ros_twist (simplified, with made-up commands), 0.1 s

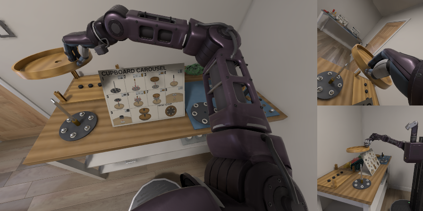R 551 54 356, 26 42 -87, 45 74 49, 0, tips 13 35 103, 17 48 106, 4 44 105, -10 41 103, -23 42 91. Base. Head -26 49. Camera 122 -37 527, 59 -29 -75, -45 -90 0

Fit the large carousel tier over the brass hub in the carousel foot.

twist: {linear: {x: -0.078, y: 0.203, z: -0.096}, angular: {x: 0.00, y: 0.00, z: 0.00}}
gripper: {position: 0.000}
thumb: {thumb_x: 0.000, thumb_y: 0.000, thumb_z: 0.000}
index: {index_x: 0.000, index_y: 0.000, index_z: 0.000}
middle: {middle_x: 0.000, middle_y: 0.000, middle_z: 0.000}
ring: {ring_x: 0.000, ring_y: 0.000, ring_z: 0.000}
little: {little_x: 0.000, little_y: 0.000, little_z: 0.000}
cmd_vel: {linear: {x: 0.000, y: 0.000}, angular: {z: 0.00}}
head: {pan: 0.00, tilt: 0.00}
